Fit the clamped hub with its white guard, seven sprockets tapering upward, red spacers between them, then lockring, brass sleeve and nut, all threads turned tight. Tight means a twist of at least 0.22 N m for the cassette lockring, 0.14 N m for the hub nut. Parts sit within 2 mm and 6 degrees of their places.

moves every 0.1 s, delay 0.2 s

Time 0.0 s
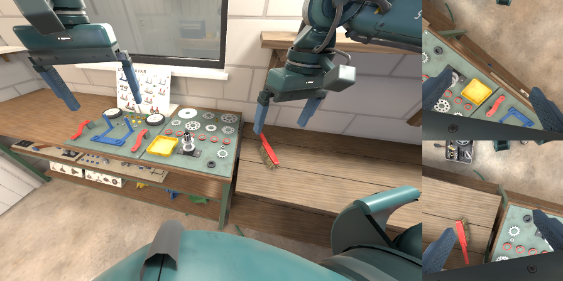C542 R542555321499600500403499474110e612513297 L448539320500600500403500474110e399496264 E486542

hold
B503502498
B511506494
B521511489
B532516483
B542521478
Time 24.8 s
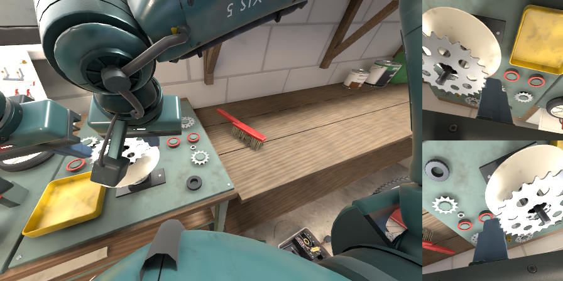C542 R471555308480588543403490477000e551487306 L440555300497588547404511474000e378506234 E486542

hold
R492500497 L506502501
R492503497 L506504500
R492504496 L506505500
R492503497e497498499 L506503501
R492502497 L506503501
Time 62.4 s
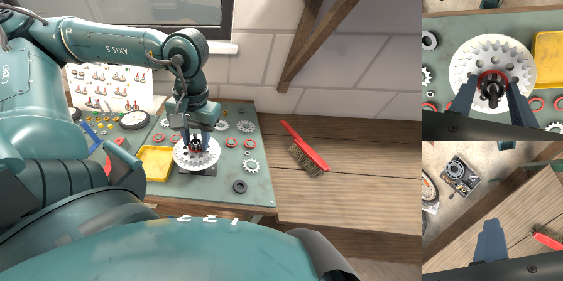C545 R603555266499600500415499553000e625515196 L492574318500600500407500536042e418517330 E533545

L500503500
hold
hold
L500500500500500500510
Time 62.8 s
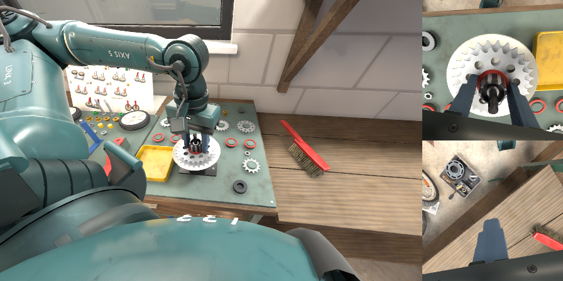C545 R603555266499600500415499553000e625515196 L492575318500600500407500536042e418518331 E533545

L500499500500500500508
L500498500
L500495500500500500540
L500487500500500500540
L500478500500500500540
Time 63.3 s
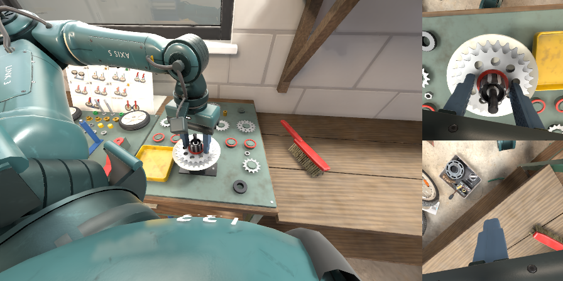C545 R603555266499600500415499553000e625515196 L492575318500600500407500536051e417518330 E533545

L500470500500500500534e499488495
L500467502e500486494
L501474509
L502484518500499500500
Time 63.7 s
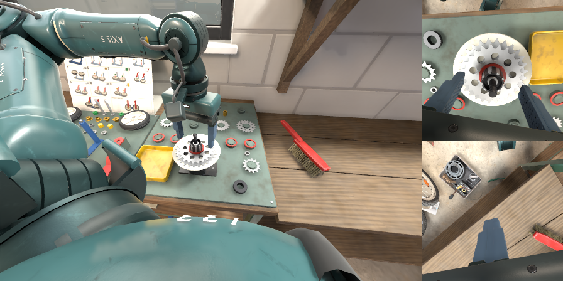C545 R603555266499600500415499553000e625515196 L492567318500600500407500536082e417515329 E533545

L504494531500496500500
L505501542500494500500
L505507549500491501500e506504506
L505511552500489500500e508503506
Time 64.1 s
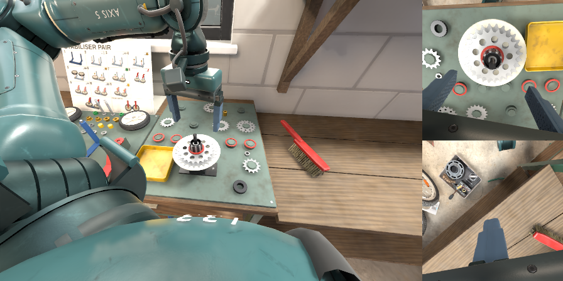C545 R603555267499600500415499553000e625515196 L492559325500600500406500534098e418513329 E533545

L505514552501488500500e510503507
L505516551501487500500e513503508
L506517550501487500500
L506519550501488500500
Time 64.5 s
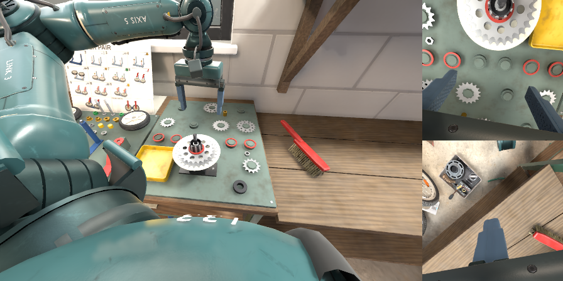C545 R603555267499600500415499553000e625515196 L494563346500600499402500520098e421515332 E533545

L506520550501488500500
L505521550501487500500
L505522549501487500500
L505524548501488500500e528507511
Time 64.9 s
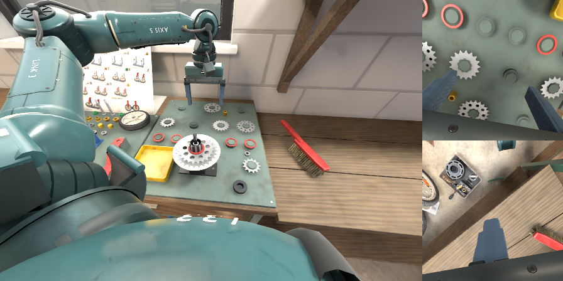C545 R603555266499600500415499553000e625515196 L497570367500600499400500502098e429517336 E533545

L506525548501489499500e531509511
L506526547501490499500
L505527543501492500500
L505525537501495500500
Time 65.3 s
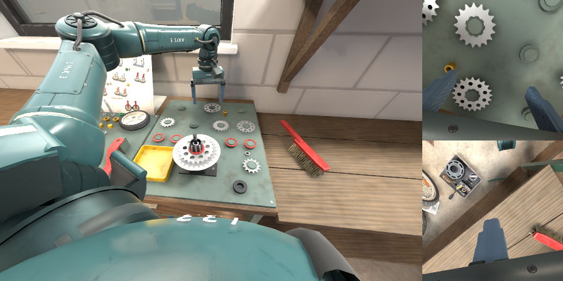C545 R603555267499600500415499553000e625515196 L499581390500600499402500482098e444522342 E533545

L504520526
L502515516
L501508507
hold
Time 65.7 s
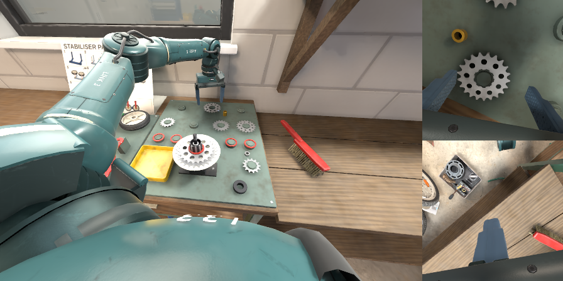C545 R603555266499600500415499553000e625515196 L500590403500600499403500476098e454528344 E533545

hold
hold
L504505501
L507510502
